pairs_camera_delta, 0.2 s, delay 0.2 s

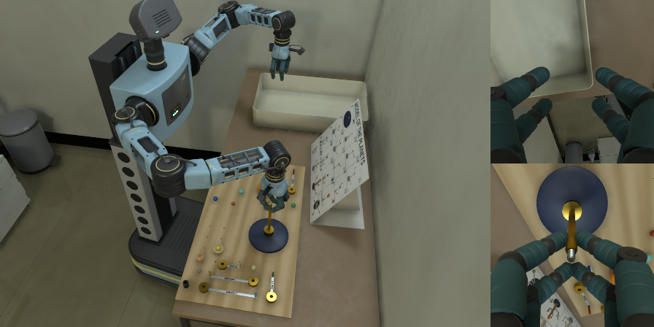R 90 132 1293, 0 70 71, -86 -36 36, 3, tips 19 -10 130, 19 9 131, -19 5 130, -19 -5 130. L 142 -373 1637, 0 70 71, -34 67 -66, 43, tips 19 30 131, 19 -29 131, -19 -29 131, -19 29 131. Base. Camera 1175, 0 -70 -71

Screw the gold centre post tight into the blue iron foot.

R: position x=+9 y=+10 z=-10 rotation rx=+0.4 ry=+38.6 rz=+38.3 grip=-3 thumb thumb_x=+0 thumb_y=+23 thumb_z=-13 index index_x=+0 index_y=-35 index_z=-25 middle middle_x=+0 middle_y=-31 middle_z=-23 ring ring_x=+0 ring_y=+31 ring_z=-23 | L: position x=+0 y=+0 z=+0 grip=+1 thumb thumb_x=+0 thumb_y=+0 thumb_z=+0 index index_x=+0 index_y=+0 index_z=+1 middle middle_x=+0 middle_y=+0 middle_z=+1 ring ring_x=+0 ring_y=+0 ring_z=+1 | base forward=+0 left=+0 turn_left=+0.0
